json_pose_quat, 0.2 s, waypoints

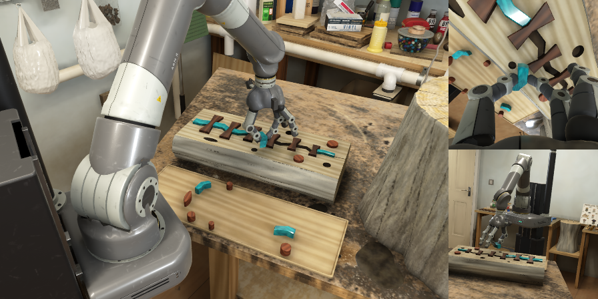R 589 266 172, 5 -1 -100, 99 -13 5, 15, tips 0 -22 176, 30 95 176, 0 17 178, -30 95 176. Base. Camera -34 -510 794, 43 70 -57, 85 -52 0
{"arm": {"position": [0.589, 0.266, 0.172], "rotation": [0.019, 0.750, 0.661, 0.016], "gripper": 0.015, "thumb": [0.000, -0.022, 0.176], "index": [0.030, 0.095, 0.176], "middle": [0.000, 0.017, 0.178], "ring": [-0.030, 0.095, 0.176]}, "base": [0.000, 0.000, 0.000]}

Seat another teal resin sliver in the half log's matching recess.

{"arm": {"position": [0.607, 0.290, 0.174], "rotation": [0.018, 0.634, 0.773, 0.020], "gripper": 0.000, "thumb": [0.000, -0.012, 0.172], "middle": [0.000, 0.002, 0.172]}, "base": [0.000, 0.000, -0.001]}
